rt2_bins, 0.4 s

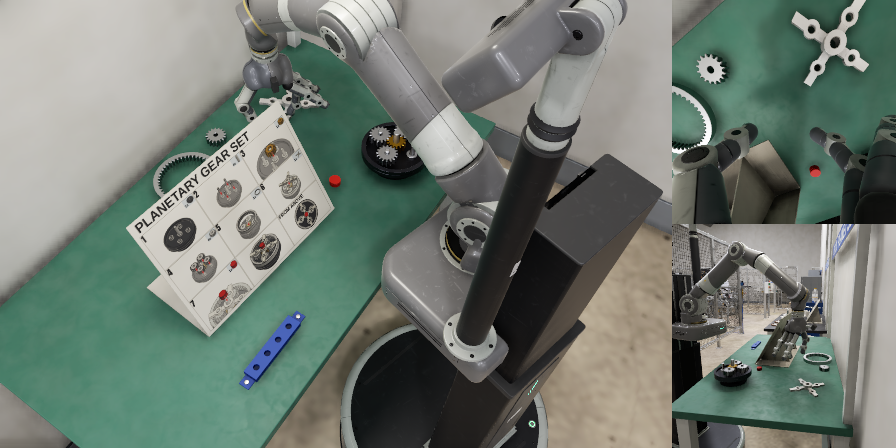R 675 34 114, -1 0 -100, -32 -95 0, 70, tips 0 -48 176, 30 123 159, 0 46 178, -30 124 157. Base. Camera -269 623 1199, 45 -37 -82, -65 -76 -1

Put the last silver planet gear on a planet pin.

0 180 177 117 129 128 76 136 128 128 128 128 128 128 128 128 128 128 128 128 128 128 128
